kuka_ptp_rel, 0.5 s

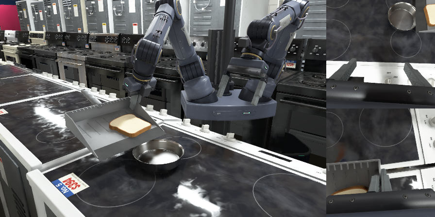R joints 9 30 -14 79 -34 80 130, 428 -469 107, -33 -27 -90, -65 76 0, 3. L joints -31 47 8 69 -19 47 -7, 568 -137 174, 33 -38 -87, -76 -65 0, 110. Torso joints 538. Camera 1295 -395 394, -94 4 -33, 4 100 -1

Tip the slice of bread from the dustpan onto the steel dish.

R: PTP_REL {A1 -5.38, A2 4.51, A3 -2.04, A4 -6.50, A5 -4.67, A6 10.89, A7 1.96}
R: GRIP(0.1)
